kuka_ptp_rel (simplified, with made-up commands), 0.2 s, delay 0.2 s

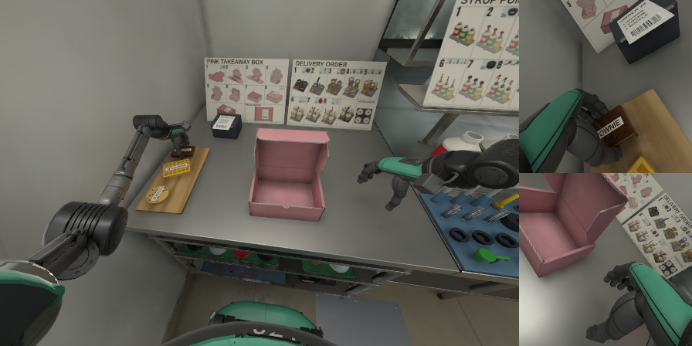R joints 13 79 -13 128 69 -57 16, 433 -260 131, 0 0 -100, 90 44 0, 79, tips 15 0 125, 21 94 126, 4 94 125, -13 95 121, -28 95 107. L joints 46 27 -7 59 25 -62 1, 660 408 29, 1 0 -100, -99 -15 -1, 54, tips 15 -10 125, 21 -79 125, 4 -79 125, -13 -78 122, -28 -76 109. Torso joints 274. Base. Head 7 42. Camera 123 10 507, 67 9 -74, 12 -99 -1

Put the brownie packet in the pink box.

R: PTP_REL {A1 -0.13, A2 0.13, A3 0.08, A4 0.04, A5 0.05, A6 0.12, A7 0.03}
R: GRIP(79.7)
L: PTP_REL {A1 0.83, A2 0.75, A3 0.26, A4 2.42, A5 0.19, A6 -3.16, A7 0.48}
L: GRIP(38.7)
L: SET_thumb({thumb_x 0.0, thumb_y 1.1, thumb_z -0.1})
L: SET_ring({ring_x -0.6, ring_y -0.9, ring_z 0.5})
